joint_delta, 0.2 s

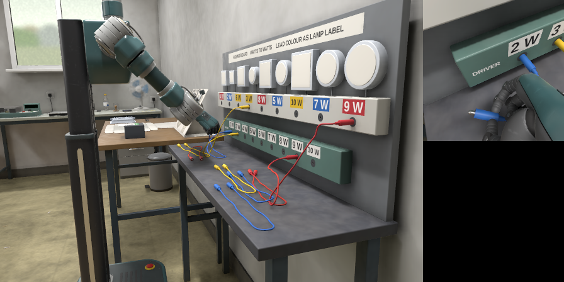R joints 43 0 -80 89 6 -85 137, 473 231 850, 19 59 -79, 75 -61 -27, 2, tips 18 34 106, 20 57 107, 6 45 63, -10 43 56, -22 42 51. Torso joints 751. Base. Camera 124 -1269 1085, 22 96 -18, 97 -23 -3

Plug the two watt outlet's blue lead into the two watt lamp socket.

R492509546532539487536498t501507496i500494497m500500500r500500500l500500500 T501
